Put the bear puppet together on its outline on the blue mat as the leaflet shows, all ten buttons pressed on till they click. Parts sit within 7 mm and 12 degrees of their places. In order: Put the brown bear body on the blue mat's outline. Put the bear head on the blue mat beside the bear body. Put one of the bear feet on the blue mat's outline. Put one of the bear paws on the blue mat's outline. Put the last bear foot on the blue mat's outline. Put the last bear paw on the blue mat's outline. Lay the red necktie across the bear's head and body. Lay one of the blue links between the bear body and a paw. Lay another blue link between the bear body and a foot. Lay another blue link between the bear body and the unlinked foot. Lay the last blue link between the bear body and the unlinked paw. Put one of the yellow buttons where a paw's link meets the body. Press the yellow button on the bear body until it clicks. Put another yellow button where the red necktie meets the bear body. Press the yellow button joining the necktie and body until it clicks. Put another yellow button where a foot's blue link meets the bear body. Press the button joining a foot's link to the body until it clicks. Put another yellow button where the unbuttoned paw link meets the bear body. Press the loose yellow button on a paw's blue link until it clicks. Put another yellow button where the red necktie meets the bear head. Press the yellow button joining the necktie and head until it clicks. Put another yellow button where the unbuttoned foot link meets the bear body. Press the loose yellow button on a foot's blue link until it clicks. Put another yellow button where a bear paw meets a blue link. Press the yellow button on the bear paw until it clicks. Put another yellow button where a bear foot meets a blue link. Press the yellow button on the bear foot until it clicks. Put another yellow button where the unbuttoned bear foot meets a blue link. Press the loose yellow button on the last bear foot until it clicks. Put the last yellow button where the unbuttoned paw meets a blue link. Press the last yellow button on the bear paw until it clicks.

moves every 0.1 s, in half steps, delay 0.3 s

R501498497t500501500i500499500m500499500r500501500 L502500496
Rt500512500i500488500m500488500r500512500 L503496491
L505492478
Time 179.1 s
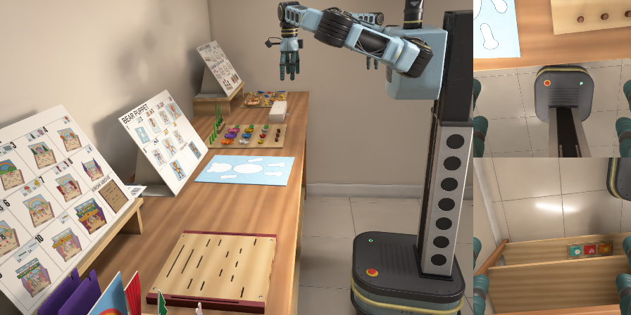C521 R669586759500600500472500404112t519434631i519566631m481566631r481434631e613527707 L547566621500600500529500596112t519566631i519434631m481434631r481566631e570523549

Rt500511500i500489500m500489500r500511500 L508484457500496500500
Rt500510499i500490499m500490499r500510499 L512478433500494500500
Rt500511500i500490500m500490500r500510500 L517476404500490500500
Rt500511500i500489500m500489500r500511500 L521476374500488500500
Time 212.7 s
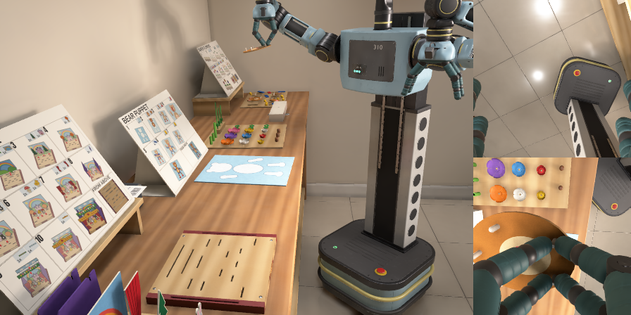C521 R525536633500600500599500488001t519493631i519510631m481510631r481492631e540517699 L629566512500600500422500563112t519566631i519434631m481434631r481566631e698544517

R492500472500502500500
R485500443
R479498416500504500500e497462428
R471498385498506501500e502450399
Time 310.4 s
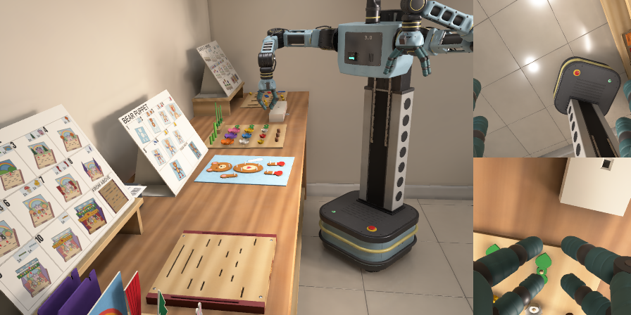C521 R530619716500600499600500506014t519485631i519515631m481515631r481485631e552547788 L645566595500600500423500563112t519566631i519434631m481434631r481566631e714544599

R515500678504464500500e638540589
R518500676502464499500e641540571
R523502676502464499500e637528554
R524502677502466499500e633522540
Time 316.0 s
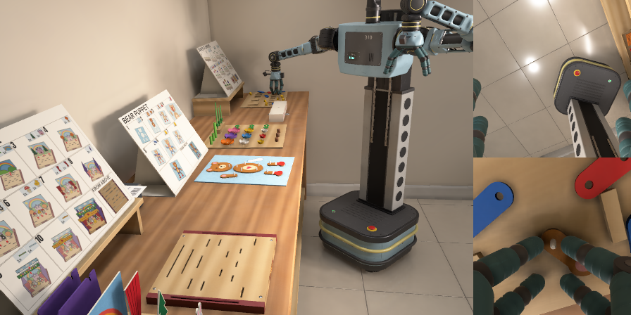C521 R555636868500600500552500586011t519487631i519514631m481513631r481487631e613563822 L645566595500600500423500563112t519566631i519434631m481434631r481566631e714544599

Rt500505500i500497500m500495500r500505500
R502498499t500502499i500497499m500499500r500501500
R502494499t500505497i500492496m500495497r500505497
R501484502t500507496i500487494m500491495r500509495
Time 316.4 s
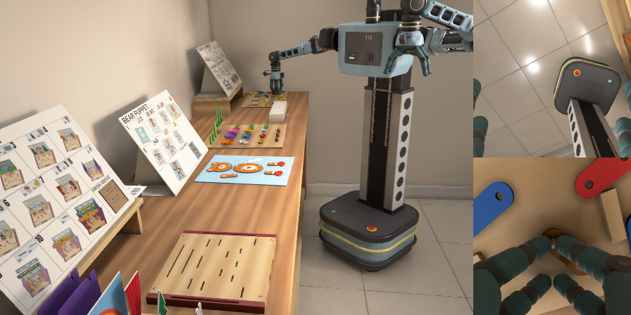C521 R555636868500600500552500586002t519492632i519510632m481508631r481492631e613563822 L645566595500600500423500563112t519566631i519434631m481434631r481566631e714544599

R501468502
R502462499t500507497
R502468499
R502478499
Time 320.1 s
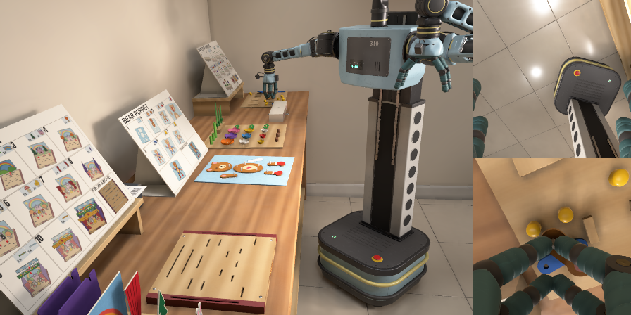C521 R540628803500600500552500586000t519493631i519509631m481506630r481494630e602559761 L632566535500600500422500563112t519566631i519434631m481434631r481566631e701544539

R457492330e500498500
R460494326e487502501
R460494326e473504503
R461494325e457504504
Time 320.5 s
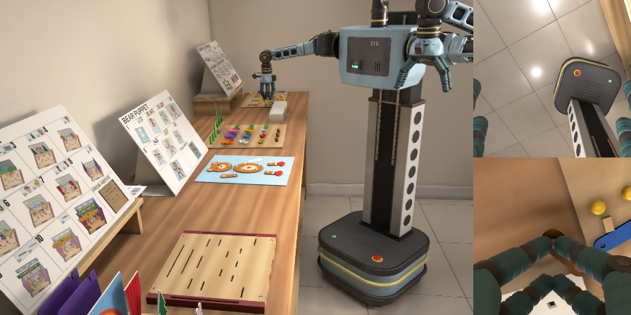C521 R534624783500600501551499586000t519493631i519509631m481506630r481494630e607557761 L632566535500600500422500563112t519566631i519434631m481434631r481566631e701544539

R464494326e443504503
R464494326497502499500e425504501
R464496326e411502498
R466496325e395498492
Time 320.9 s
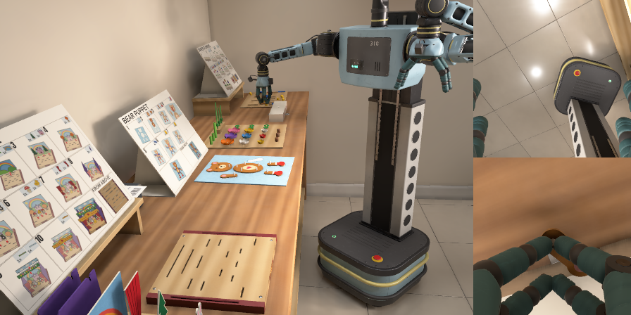C521 R528623756500600501551499586000t519493631i519509631m481506630r481494630e603558761 L632566534500600500422500563112t519566631i519434631m481434631r481566631e701544539

R467498324e382496483
R470498324
R470498324
R473498325
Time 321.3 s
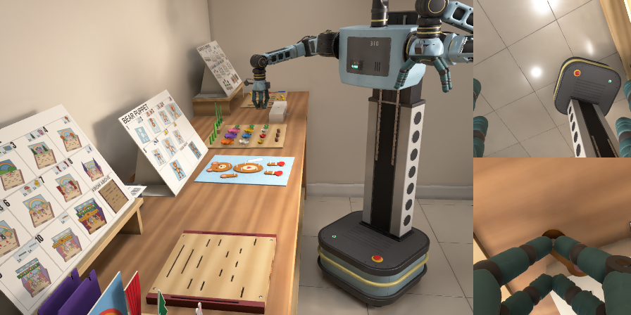C521 R522623728500600501552499585000t519493631i519509631m481506630r481494630e590558761 L632566534500600500422500563112t519566631i519434631m481434631r481566631e701544539

R475498324
R475498324
R477498324
R477498324
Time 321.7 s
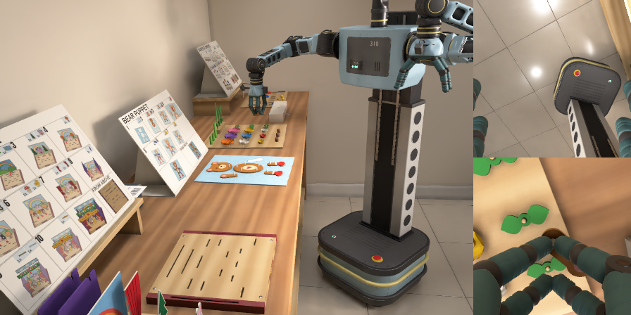C521 R517623700501600501552499585000t519493631i519509631m481506630r481494630e568555755 L632566534500600500422500563112t519566631i519434631m481434631r481566631e701544539

R479498323e391466356
R481498322497502502500
R481498322
R484498323
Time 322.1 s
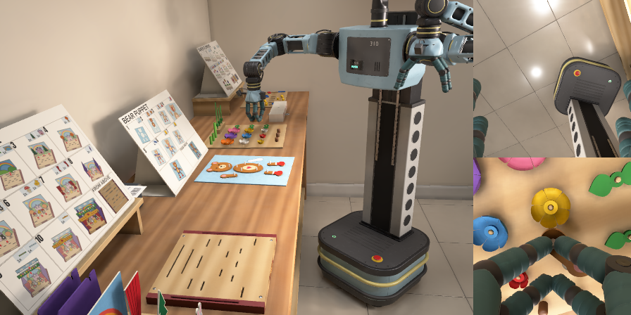C521 R513623672501600501552499585000t519493631i519509631m481506630r481494630e546550738 L632566534500600500422500563112t519566631i519434631m481434631r481566631e701544539

R485500322
R487500321
R487500321
R490500321
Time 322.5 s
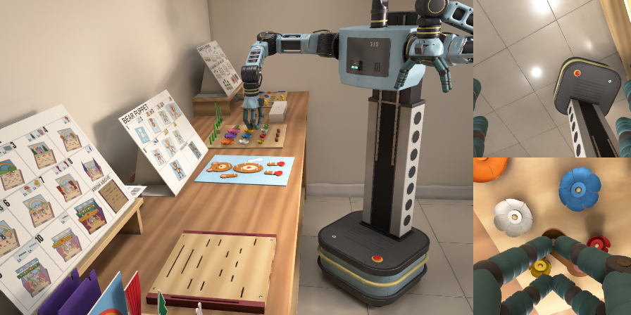C521 R510623644501600501553499585000t519493631i519509631m481506630r481494630e532546713 L632566534500600500422500563112t519566631i519434631m481434631r481566631e701544539

R491502327
R494514354
R497526388
R500534429
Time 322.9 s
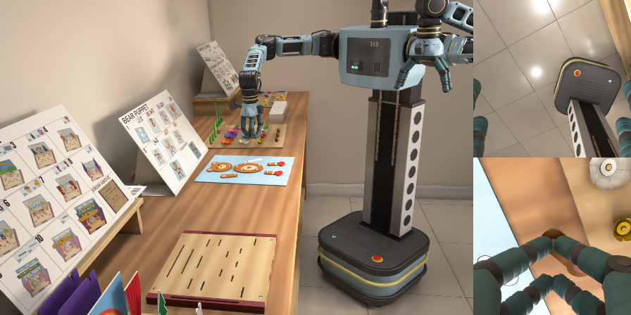C521 R507623615501600501553499585000t519493631i519509631m481506630r481494630e529548685 L632566534500600500422500563112t519566631i519434631m481434631r481566631e701544539

R498534461
R498526482
R498516494
hold
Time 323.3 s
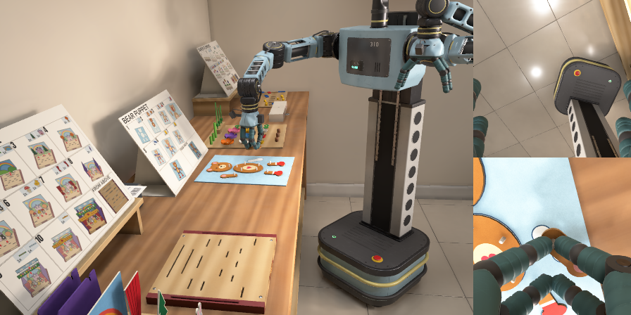C521 R507627595501600501553499585000t519493631i519509631m481506630r481494630e536553663 L632566534500600500422500563112t519566631i519434631m481434631r481566631e701544539

hold
hold
hold
hold
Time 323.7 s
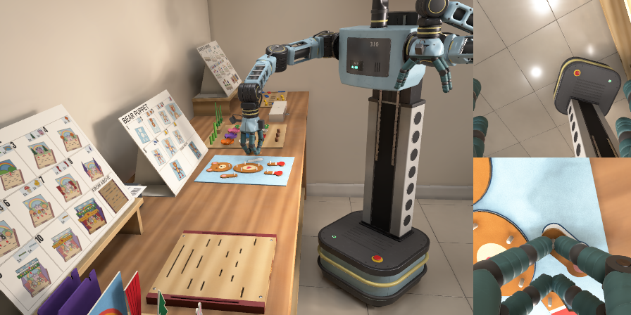C521 R506630592500600500553500585000t519493631i519509631m481506630r481494630e538556660 L632566534500600500422500563112t519566631i519434631m481434631r481566631e701544539

hold
R502498506
hold
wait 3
R504504502500496500500
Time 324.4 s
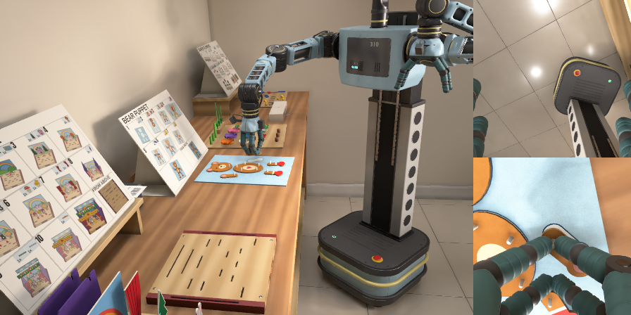C521 R506630593500600500553500585000t519493631i519509631m481506630r481494630e538556660 L632566534500600500422500563112t519566631i519434631m481434631r481566631e701544539

R506508501500490500500
R508516502500488500500
R508520502500488500500
R507524503
R504524502500494500500
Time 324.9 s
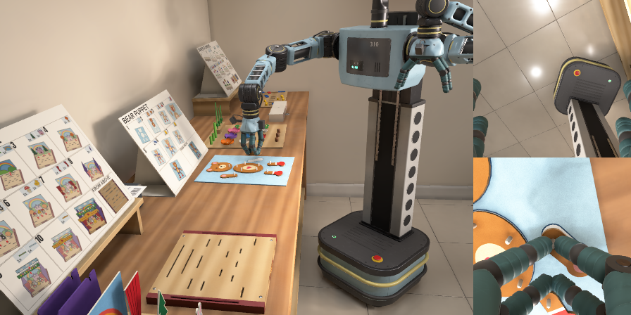C521 R507631593500600500551500586000t519493631i519509631m481506630r481494630e538556660 L632566534500600500422500563112t519566631i519434631m481434631r481566631e701544539

R501520502
R501516502
hold
hold
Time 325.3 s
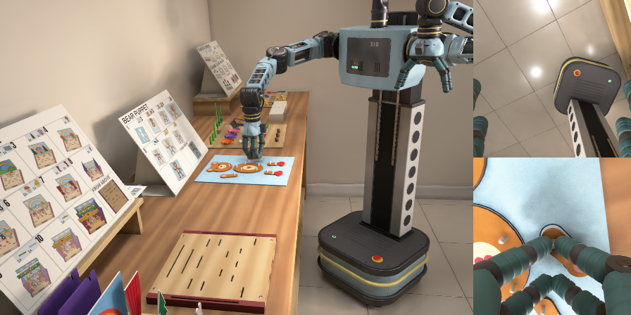C521 R508634592500600500547500588000t519493631i519509631m481506630r481494630e538558660 L632566534500600500422500563112t519566631i519434631m481434631r481566631e701544539

hold
hold
Rt500503499i500493497m500496498r500504498
Rt500501500i500501500m500499500r500499500
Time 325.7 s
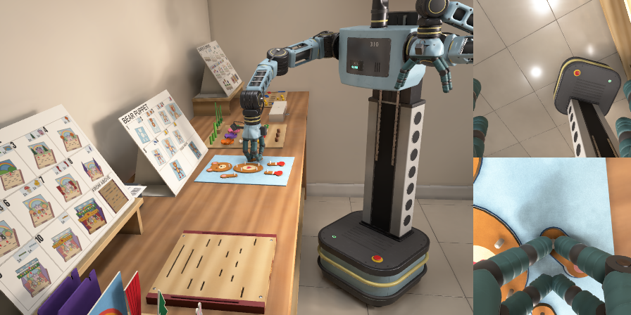C521 R508636592500600500546500589000t519493631i519509631m481506630r481494630e539559659 L632566534500600500422500563112t519566631i519434631m481434631r481566631e701544539

Rt500498500i500502500m500502500r500498500
Rt500496500i500504500m500504500r500496500
Rt500492500i500506500m500507500r500494500
Ri500507499r500494500
Rt500496500m500505501
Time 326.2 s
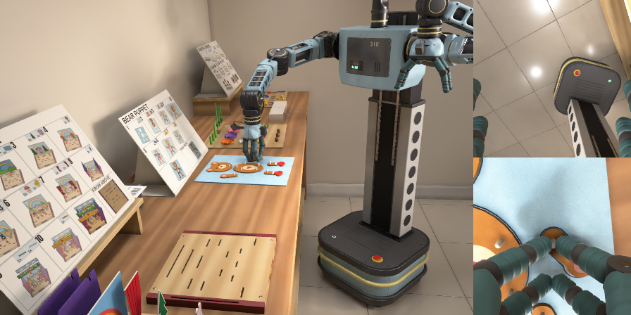C521 R508636592500600500546500589003t519492631i519511632m481507630r481492631e539559659 L632566534500600500422500563112t519566631i519434631m481434631r481566631e701544539

Ri500503500
Ri500499500r500498500
Rm500501500
Ri500498500m500501500
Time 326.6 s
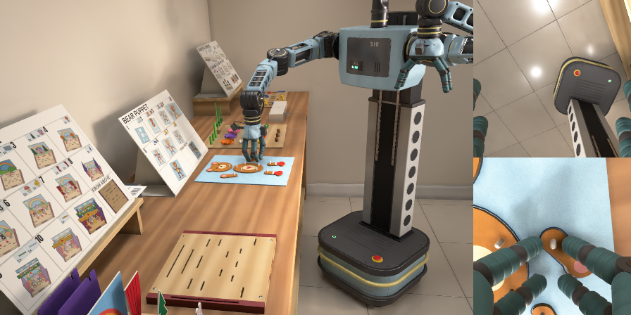C521 R508636592500600500546500589016t519485631i519517631m481513631r481487631e539559659 L632566534500600500422500563112t519566631i519434631m481434631r481566631e701544539

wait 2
R500494504i500499500
R500488504
R500474504
R502460503
R502444503
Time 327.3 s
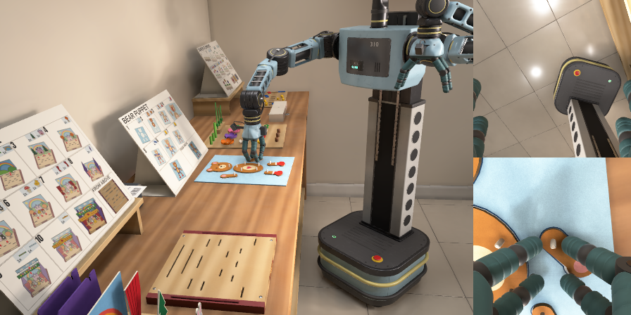C521 R508636592500600500546500589014t519485631i519515631m481515631r481485631e539559659 L632566534500600500422500563112t519566631i519434631m481434631r481566631e701544539

R502438503
R499446503
R499462503
R500478504
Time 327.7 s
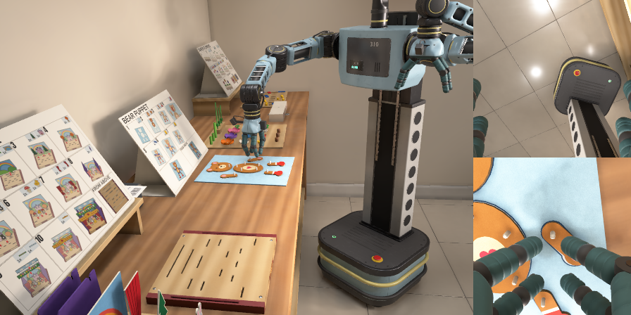C521 R508630592500600500546500589014t519485631i519515631m481515631r481485631e537556661 L632566534500600500422500563112t519566631i519434631m481434631r481566631e701544539

hold
hold
hold
hold
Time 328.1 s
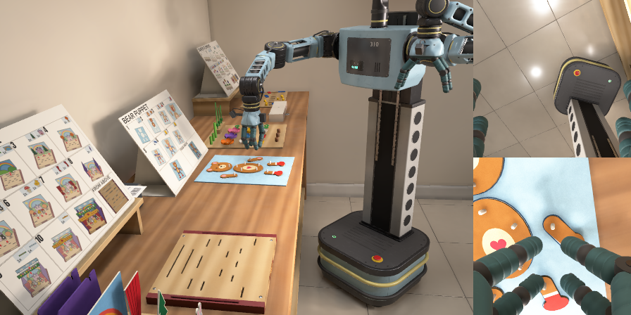C521 R508624592500600500546500589014t519485631i519515631m481515631r481485631e537552662 L632566534500600500422500563112t519566631i519434631m481434631r481566631e701544539

R501500502 B498498500
B492493500
B484486500
B475478499
B467471499
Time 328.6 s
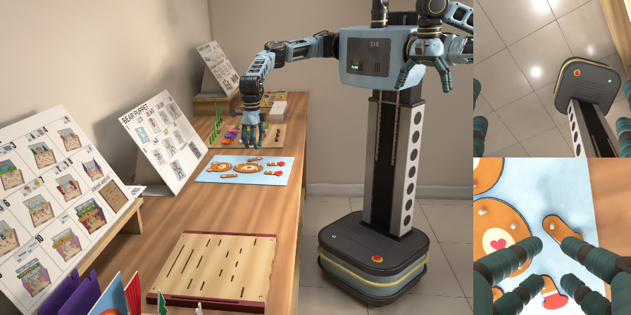C521 R508624593500600500546500589014t519485631i519515631m481515631r481485631e537552662 L632566534500600500422500563112t519566631i519434631m481434631r481566631e701544539

B461466499
B456461500
B452458499
B450456499
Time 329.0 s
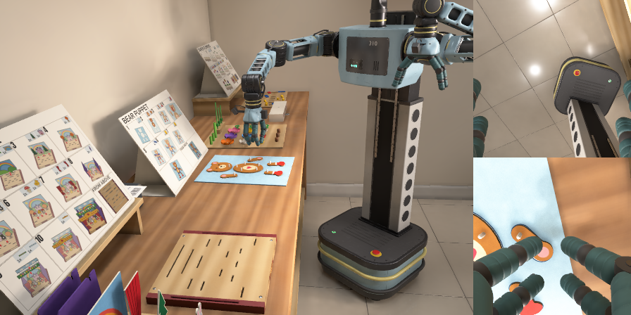C521 R510624605500600500546500589014t519485631i519515631m481515631r481485631e539552676 L635566547500600500422500563112t519566631i519434631m481434631r481566631e704544552

B450456499
B450457499
B453459499
B457462499
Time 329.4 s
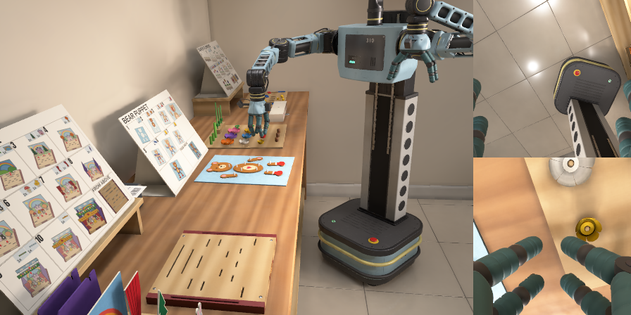C521 R515624632500600500546500589014t519485631i519515631m481515631r481485631e545552701 L640566573500600500423500563112t519566631i519434631m481434631r481566631e709544577

B463467500
B470474500
B478481500
B486488499
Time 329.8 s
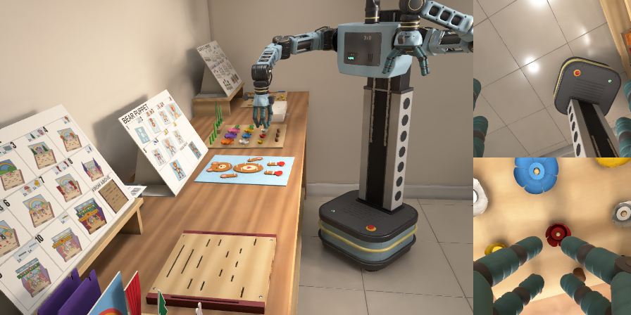C521 R521623659500600500546500589014t519485631i519515631m481515631r481485631e550552727 L645566600500600500423500564112t519566631i519434631m481434631r481566631e714544603

hold
hold
hold
hold
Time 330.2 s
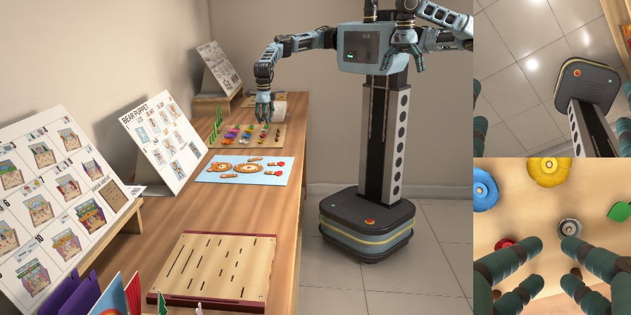C521 R524624672500600500547500589014t519485631i519515631m481515631r481485631e554553740 L648566613500600500423500564112t519566631i519434631m481434631r481566631e717544616

hold
hold
hold
hold
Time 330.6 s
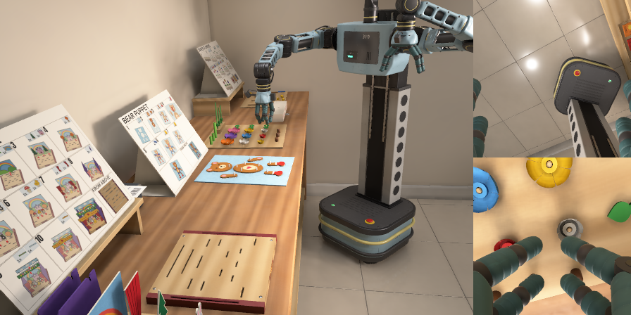C521 R524624671500600500547500588014t519485631i519515631m481515631r481485631e553552741 L648566612500600500423500564112t519566631i519434631m481434631r481566631e717544617

hold
hold
hold
R500498504
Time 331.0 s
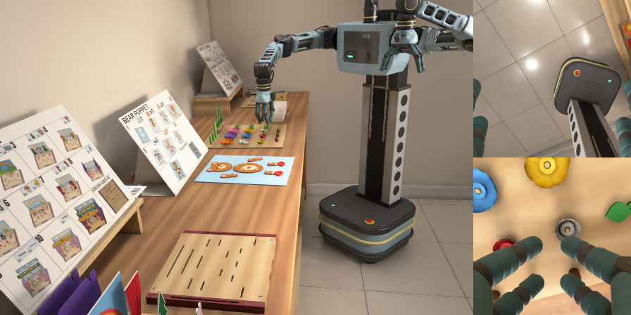C521 R524624672500600500547500588014t519485631i519515631m481515631r481485631e553552741 L648566613500600500423500564112t519566631i519434631m481434631r481566631e717544617

hold
hold
Rt500497501i500503502m500503501r500497502
Rt500484504i500517505m500517504r500484505
